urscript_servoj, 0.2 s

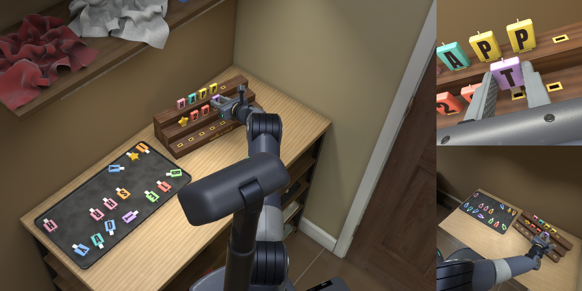R joints 26 74 50 102 37 60, 806 -221 130, 92 21 -35, 22 -98 0, 31. Torso joints 536. Base. Camera -463 421 1461, 59 -31 -74, -42 -91 4
servoj([0.4592, 1.2894, 0.8751, 1.7753, 0.6489, 1.0440])
rq_move(183)
set_torso([0.536])
set_base([0.000, 0.000, 0.0000])

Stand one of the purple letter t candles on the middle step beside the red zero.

servoj([0.4581, 1.2917, 0.8783, 1.7921, 0.6470, 1.0279])
rq_move(191)
